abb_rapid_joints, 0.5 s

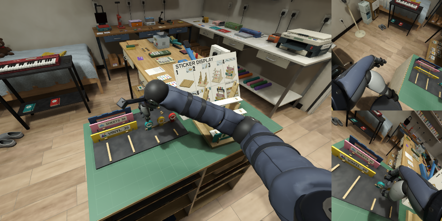R joints 60 30 -56 106 36 -91 53, 584 -103 140, 3 0 -100, 100 6 3, 16, tips 15 31 124, 24 63 125, 6 62 126, -10 40 66, -22 39 59. L joints 72 94 -29 131 100 -95 108, 376 333 361, 24 -58 -78, -59 -72 36, 96, tips 15 12 123, 21 -106 124, 4 -106 125, -13 -107 122, -28 -104 102. Torso joints 704. Base. Head -20 41. Camera 129 -29 574, 71 -25 -66, -34 -94 0
T_ROB_R: MoveAbsJ [60.2,29.8,-55.9,105.8,35.6,-91.1,53.2], vmax, fine, tool0;
T_ROB_R: g_MoveTo 16.0;
T_ROB_R: Set_thumb [15.0,31.1,124.2];
T_ROB_R: Set_index [24.1,62.5,125.4];
T_ROB_R: Set_middle [6.2,61.8,125.6];
T_ROB_R: Set_ring [-9.6,40.4,65.8];
T_ROB_R: Set_little [-21.5,38.8,59.3];
T_ROB_L: MoveAbsJ [72.2,93.6,-28.5,130.7,100.3,-95.0,107.7], vmax, fine, tool0;
T_ROB_L: g_MoveTo 96.0;
T_ROB_L: Set_thumb [15.0,12.0,123.1];
T_ROB_L: Set_index [21.1,-105.7,124.2];
T_ROB_L: Set_middle [4.0,-106.2,125.3];
T_ROB_L: Set_ring [-12.6,-106.9,121.5];
T_ROB_L: Set_little [-28.2,-104.4,102.2];
Set_torso [704.2];
Set_base [0.0,0.0,0.0];
Set_head [-19.8,41.3];

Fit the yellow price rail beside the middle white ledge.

T_ROB_R: MoveAbsJ [66.8,10.6,-61.2,84.3,31.7,-87.7,53.0], vmax, fine, tool0;
T_ROB_R: Set_thumb [14.4,32.0,124.2];
T_ROB_R: Set_index [24.1,62.6,125.4];
T_ROB_R: Set_middle [6.1,61.4,125.6];
T_ROB_R: Set_ring [-9.7,40.4,65.2];
T_ROB_R: Set_little [-21.3,38.7,59.3];
T_ROB_L: MoveAbsJ [72.4,93.3,-28.3,130.5,100.4,-95.5,107.7], vmax, fine, tool0;
Set_torso [702.7];
